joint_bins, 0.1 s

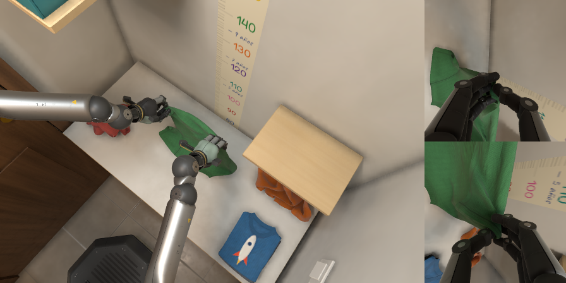R joints 40 11 -35 67 -11 -56 34, 800 -120 258, 70 0 -72, 70 20 68, 0, tips 0 -4 142, 23 2 144, 0 12 148, -23 1 144. L joints 84 20 -115 66 -31 -27 -48, 799 139 257, 70 -1 -72, 72 0 70, 0, tips 0 4 143, 23 -2 144, 0 -13 148, -23 -3 144. Torso joints 936. Base. Camera 523 -301 1176, 28 21 -94, 62 -79 1

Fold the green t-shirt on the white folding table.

123 128 131 133 124 123 129 0 128 128 128 128 128 128 128 128 128 128 128 128 127 130 129 133 125 128 130 0 128 128 128 128 128 128 128 128 128 128 128 128 128 128 128 128
